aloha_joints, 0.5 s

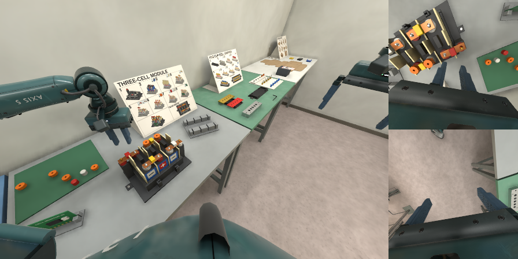R joints 121 63 -101 89 -76 107 -108, 451 -387 297, -1 -1 -100, 71 70 -1, 110. L joints 103 66 -98 115 -84 91 -117, 405 293 166, 0 0 -100, -25 97 0, 31. Torso joints 411. Base. Camera 113 8 497, 75 8 -66, 10 -99 0
[1.799, 1.154, -1.717, 2.005, -1.463, 1.586, -2.047, 0.28, 2.110, 1.100, -1.766, 1.552, -1.333, 1.870, -1.884, 1.00, 0.411, 0.000, 0.000, 0.000]

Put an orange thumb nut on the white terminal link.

[1.799, 1.155, -1.716, 2.006, -1.463, 1.586, -2.048, 0.28, 2.111, 1.100, -1.766, 1.554, -1.333, 1.870, -1.882, 1.00, 0.411, -0.003, 0.001, 0.267]
